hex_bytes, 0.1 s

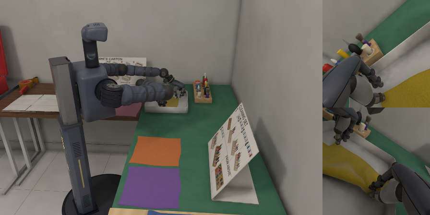R -1 807 1641, 17 98 13, 98 -16 -8, 0, tips 14 37 126, 24 48 125, 7 54 127, -10 43 57, -22 42 51. L 147 809 1798, 17 99 -3, -98 17 11, 11, tips 11 -15 125, 21 -38 121, 5 -44 121, -10 -43 56, -22 -42 51. Base. Camera 842, 0 45 89, 100 1 0

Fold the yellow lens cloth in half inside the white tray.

800800800800800800FFF8008008008008008008008008008008008008008008008017FE81C800800800E12800800800800800800800800800800800800800800800800800800
